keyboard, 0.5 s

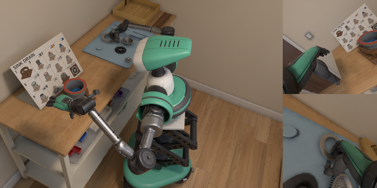R -100 1225 1744, 2 100 0, -70 2 72, 24, tips 16 20 106, 17 74 108, 6 44 74, -10 40 66, -22 39 60. L -282 965 791, -29 94 18, 81 34 -48, 96, tips 15 12 123, 21 -106 124, 4 -106 125, -13 -107 122, -28 -104 102. Base. Camera 1235, 7 72 69, 100 -10 0

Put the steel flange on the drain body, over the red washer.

R> x8 thumb 1 6 0 index 1 -8 0
